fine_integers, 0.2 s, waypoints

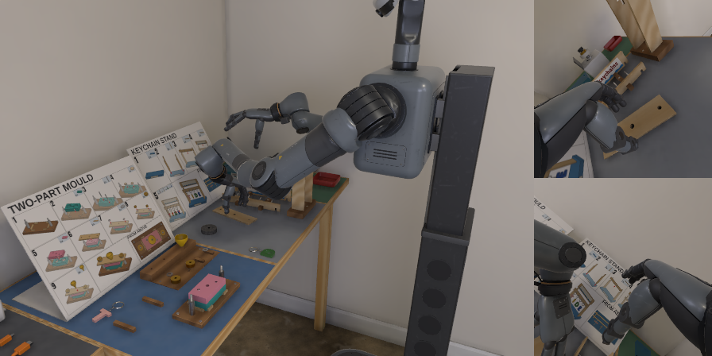R 590 -102 272, 49 13 -86, 84 22 50, 96, tips 17 -13 122, 29 106 123, 6 107 125, -18 107 121. L 580 -26 37, 0 0 -100, 18 98 0, 64, tips 17 -7 123, 27 -87 125, 6 -87 124, -13 -40 66. Camera -160 1156 682, 43 -83 -36, -89 -46 1
59037,-10204,27187,16829,21893,5922,9600,1691,-1274,12193,2906,10599,12349,560,10703,12460,-1798,10685,12106,58009,-2613,3727,2889,31280,52,6377,1677,-654,12349,2720,-8672,12459,560,-8688,12449,-1312,-4035,6634

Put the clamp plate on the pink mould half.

58963,-10046,27253,16809,21896,5917,9600,1682,-1267,12195,2905,10593,12350,560,10697,12462,-1797,10676,12109,58010,-2412,3276,2799,31237,37,6334,1672,-680,12349,2752,-8611,12467,560,-8669,12446,-1327,-4032,6644
